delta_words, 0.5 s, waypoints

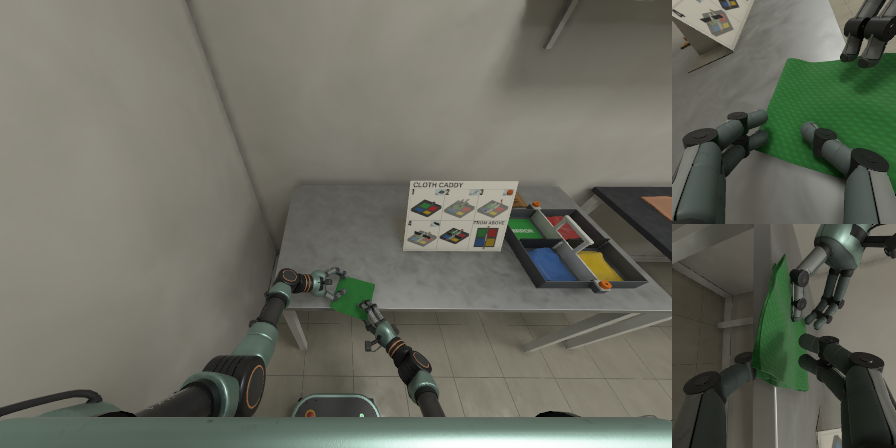R 95 797 297, -53 26 81, 0 -95 31, 28, tips 0 -23 145, 12 23 146, -12 22 146. L 27 784 389, 80 54 26, 0 44 -90, 32, tips 0 25 145, 12 -24 147, -12 -24 146. Base. Head 0 49. Camera 1610, 0 75 66, 100 0 0

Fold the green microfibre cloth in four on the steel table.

R down 2 tipaway 0 close 15t500507500i500492500m500492501 L down 2 near 1 tipaway 0 open 3t500504501i500500500m500500500 B500500500
